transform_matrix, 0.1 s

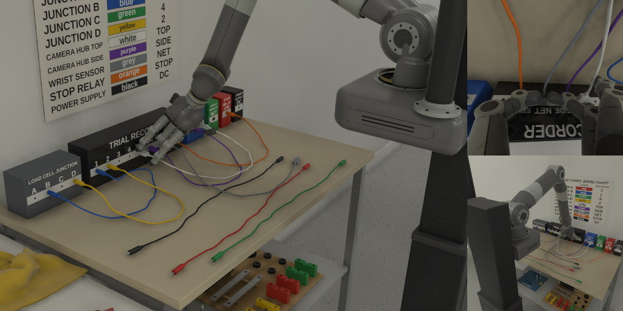R 740 35 54, 51 9 -85, -8 100 6, 9, tips 0 -19 159, 30 96 176, 0 13 162, -30 94 176. Base. Camera -388 1323 761, 52 -76 -40, -82 -58 3
matrix: -0.856 -0.080 0.511 0.740 -0.039 0.995 0.091 0.035 -0.516 0.058 -0.855 0.054; gripper: 0.009; thumb: 0.000 -0.019 0.159; index: 0.030 0.096 0.176; middle: 0.000 0.013 0.162; ring: -0.030 0.094 0.176
base: 0.000 0.000 0.000

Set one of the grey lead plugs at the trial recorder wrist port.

matrix: -0.856 -0.089 0.508 0.742 -0.043 0.994 0.102 0.037 -0.514 0.065 -0.855 0.051; gripper: 0.000; thumb: 0.000 -0.010 0.153; index: 0.030 0.108 0.169; middle: 0.000 0.001 0.152; ring: -0.030 0.108 0.169
